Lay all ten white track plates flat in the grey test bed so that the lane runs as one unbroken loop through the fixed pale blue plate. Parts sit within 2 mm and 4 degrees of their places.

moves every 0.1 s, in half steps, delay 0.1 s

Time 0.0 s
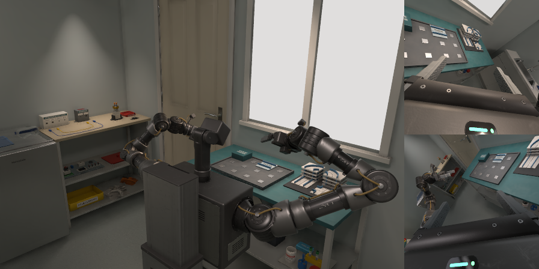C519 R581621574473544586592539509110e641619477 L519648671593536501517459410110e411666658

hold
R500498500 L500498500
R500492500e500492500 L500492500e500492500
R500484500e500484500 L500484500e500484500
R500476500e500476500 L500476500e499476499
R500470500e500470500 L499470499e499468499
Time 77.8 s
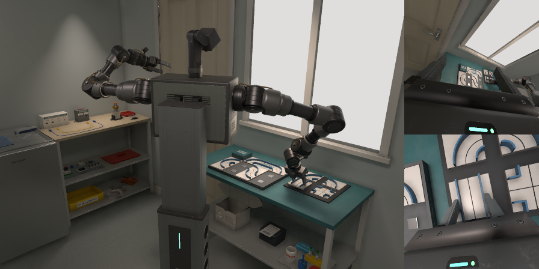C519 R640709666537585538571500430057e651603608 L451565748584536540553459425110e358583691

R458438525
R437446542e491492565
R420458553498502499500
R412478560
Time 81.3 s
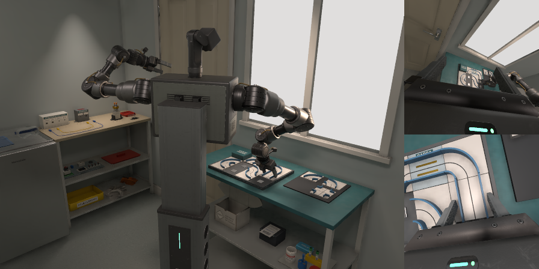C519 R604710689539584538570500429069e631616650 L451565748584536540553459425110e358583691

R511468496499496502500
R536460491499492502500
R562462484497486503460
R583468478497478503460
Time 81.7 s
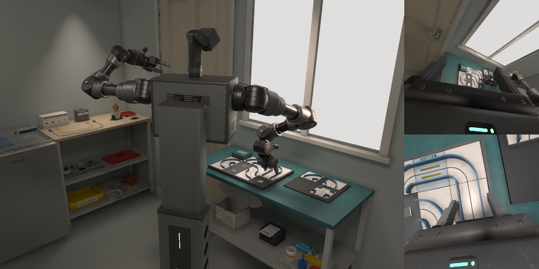C519 R607705689537585539572500431069e635611647 L451565748584536540553459425110e358583691

R596474475497474503460
R602478473497474503469e558438382
R604482474497472503500
R600486476497472503500
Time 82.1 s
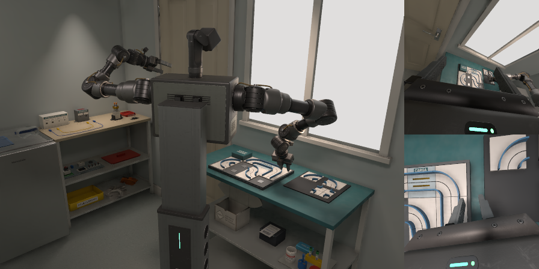C519 R626699684528586542583500444024e649598624 L451565748584536540552459425110e358583691

R601490474496472502500
R605494473496472502500
R605498473496474502500
R605502473496474502500
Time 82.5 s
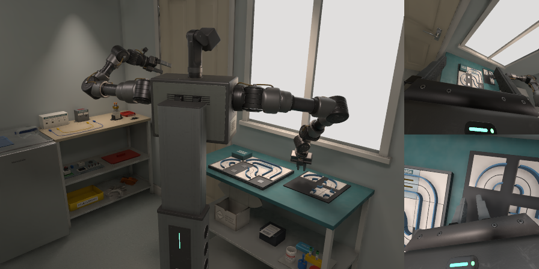C519 R648697678518588544592500462022e654591606 L451565748584536540552459425110e358583691

R602504473494472501500
R604508471494472501500
R600512473494474501500
R594516474496476502500
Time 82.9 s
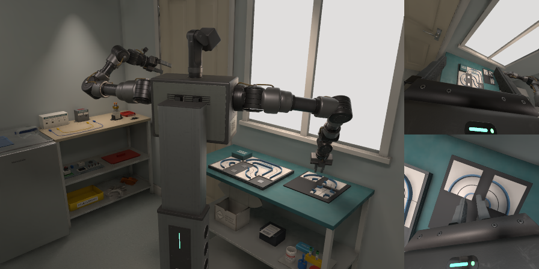C519 R670698673509590544598500481022e654589600 L451565748584536540553459425110e358583691

R583518478497480500500
R564520482497484500500
R543518489498488499500
R524518493498494499500
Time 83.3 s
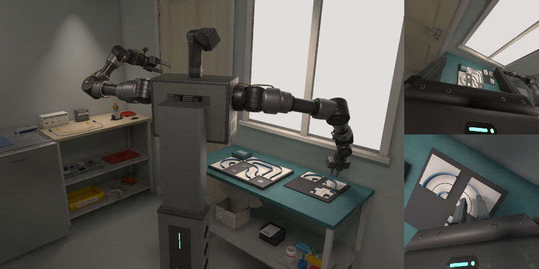C519 R688701668501591542600501496022e653594606 L451565748584536540553459425110e358583691

R508516496
hold
R498504499
hold
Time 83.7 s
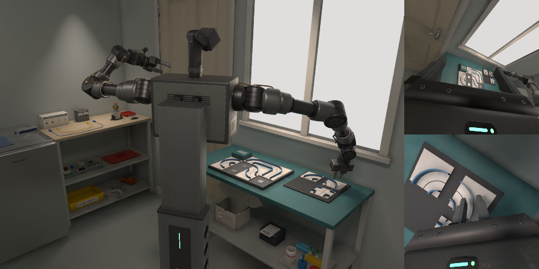C519 R691704667500591541600500499022e653597609 L451565748584536540553459425110e358583691

R500500500
hold
hold
R500512500
R501524498
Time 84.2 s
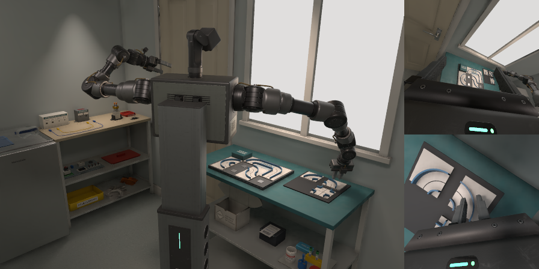C519 R691705667500591542600500499022e653597609 L451565748584536540553459425110e358583691

R502528501
R500526500
R500520500
R501512498
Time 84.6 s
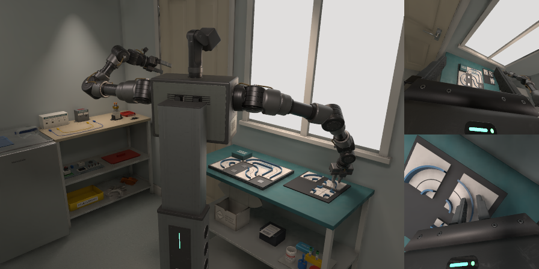C519 R691710667500591541600500499022e651602611 L451565748584536540553459425110e358583691

hold
R500500500
R500500500500500500478
hold
hold
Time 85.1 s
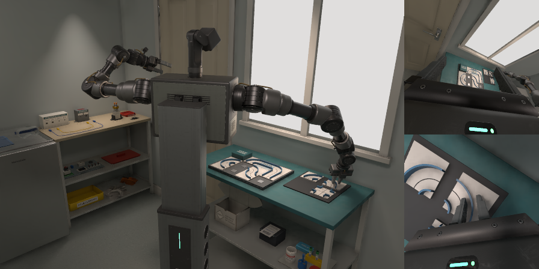C519 R691711667500591542600500499022e651603612 L451565748584536540553459425110e358583691

hold
hold
hold
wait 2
R497482500
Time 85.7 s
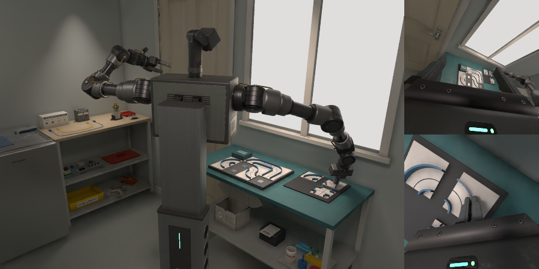C519 R691711667501591542600500499004e651603612 L451565748584536540553459425110e358583691

R493464499500502500500
R475454502500512500500
R451454503500522500500
R428462506500530500500
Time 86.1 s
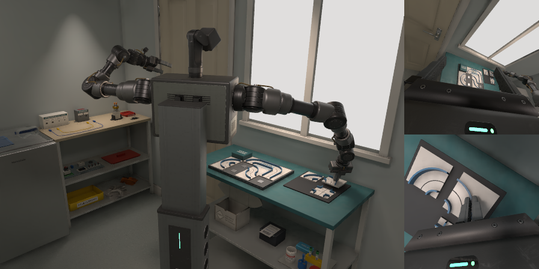C519 R689706667502591541600500495004e653597607 L451565748584536540553459425110e358583691

R417472504500536500500
R412480506502538501500
R412484506500538503500
R411488505499538502500
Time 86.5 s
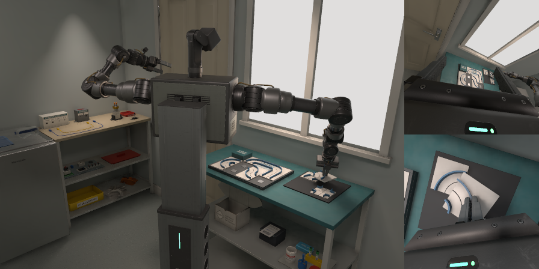C519 R673699668513591540596499471004e654590598 L451565748584536540553459425110e358583691

R412488506500538500500e500498518
R411490505500538500500
R414490504500538500500
R414494504500538500500
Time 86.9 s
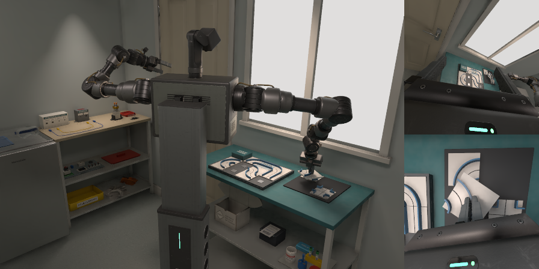C519 R654697669523591535584500445004e654590601 L451565748584536540553459425110e358583692

R414498504499538502500
R411500505499540502500
R412502503500540500500
R411504505500540500500e455528637
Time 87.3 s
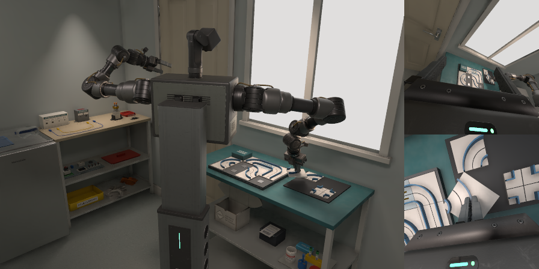C519 R635696669531591527565500424004e652594615 L451565748584536540553459425110e358583692

R412506503497538500500e438526648
R411506505498540499500e419518661
R412508503498540499500e400502663
R412510503498540499500e383492655
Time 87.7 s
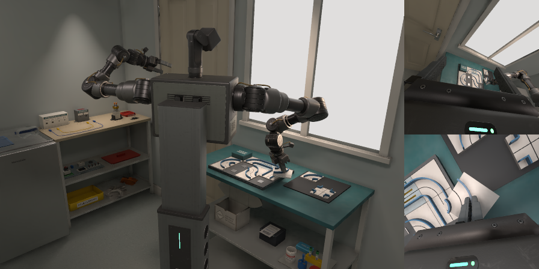C519 R616697670537591518542501409004e640600645 L451565748584536540553459425110e358583691

R412512500498540499500e373488639
R418514500498538499500e377488612
R428512500497534500500e399496575
R440512500497528500500e423500550
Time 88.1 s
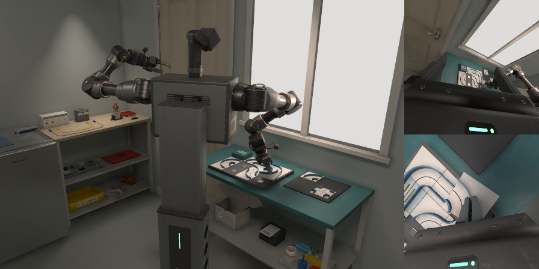C519 R598699671541591507515501401004e615598673 L451565748584536540553459425110e358583691

R454512499500520500500e438498537
R476512501500512500500e465498520
R490512500
R496508499
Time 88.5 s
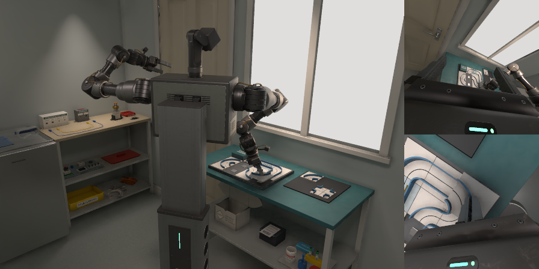C519 R588702671542591500500500400004e602598681 L451565748584536540553459425110e358583691

hold
hold
hold
hold
R502504501500498500500
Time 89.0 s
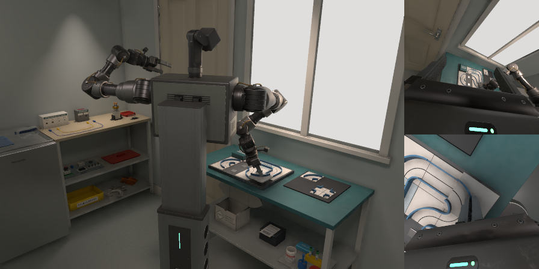C519 R588703671542591499499500400004e601599682 L451565748584536540553459425110e358583691

R502512501497496500500
R503520500
R501522498500500500500
R500522500
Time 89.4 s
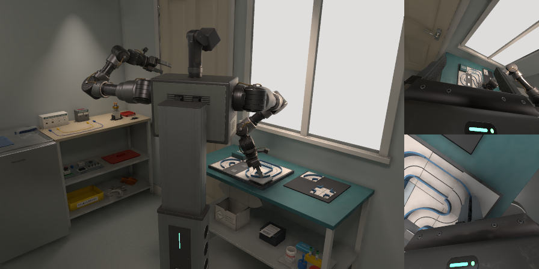C519 R588706671542591499501498400004e602600681 L451565748584536540553459425110e358583691

R500518500
R500514500
R500510500
R500506500
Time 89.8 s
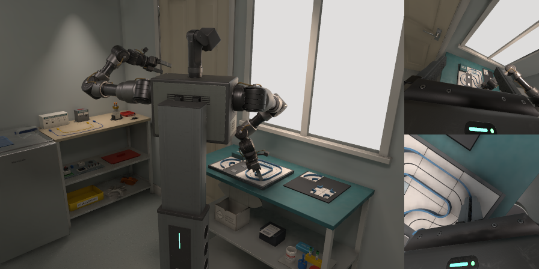C519 R588710671542591499501499400004e601604680 L451565748584536540553459425110e358583691

hold
hold
R500504500500500500511
hold
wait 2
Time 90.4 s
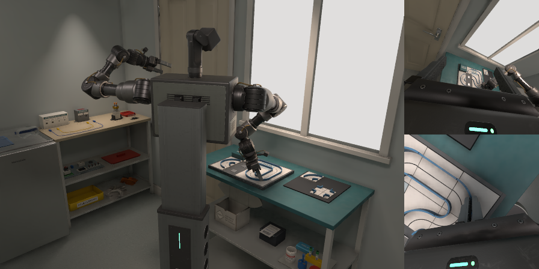C519 R588710671541591499501498400011e601604680 L451565748584536540553459425110e358583691

R502490501
R503476500
R518464494500506500500
R543458486500514497500
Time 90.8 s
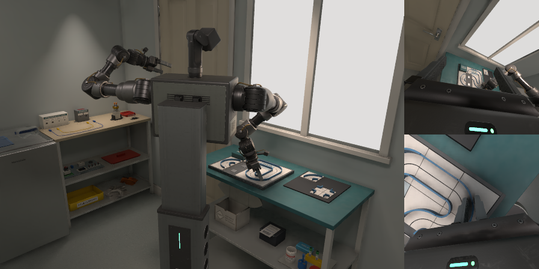C519 R588708671542591499501499400015e602603680 L451565748584536540553459425110e358583691

R567460478501522496540e556458479
R587468473499528494540e569460466
R595476469499530494540e575464456
R599480467499532494535e577468447
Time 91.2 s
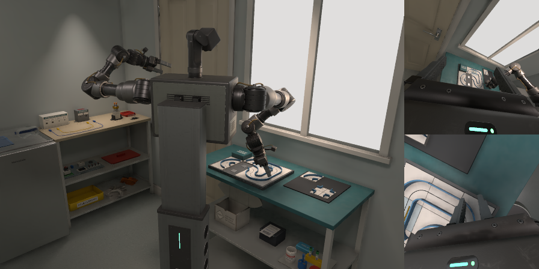C519 R601700667543590493486499401035e613595676 L451565748584536540552459425110e358583691

R598484469499532494500e571472445
R598488469498532493500
R598494469497532495500
R595500469498532496500e561498429
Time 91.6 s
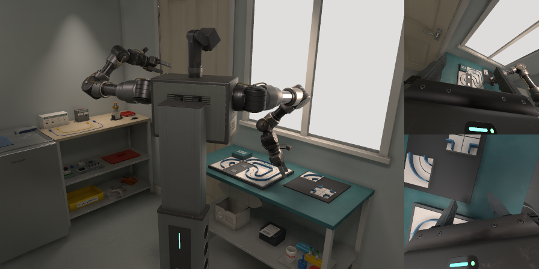C519 R622697661544588482464499407070e628589664 L451565748584536540553459425110e358583691

R596504468499532494500e553510429
R598510466498530493500
R592514470497530495500e533518444
R584516473498528496500
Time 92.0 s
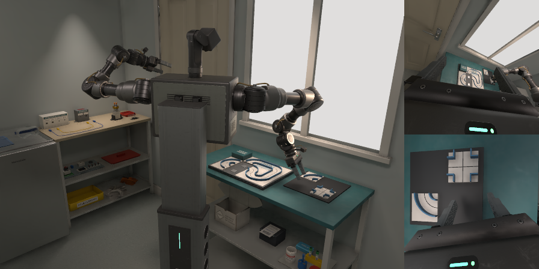C519 R642697654542586471443500418070e639589650 L451565748584536540553459425110e358583691

R566518479498522496500
R550520487498516496500
R530518491498510499500e503522487
R511516496e502522488
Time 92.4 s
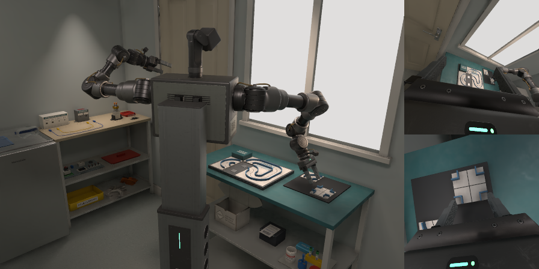C519 R657701649538584462430500429070e642593644 L451565748584536540553459425110e358583691

R503512497e501516493
hold
hold
hold
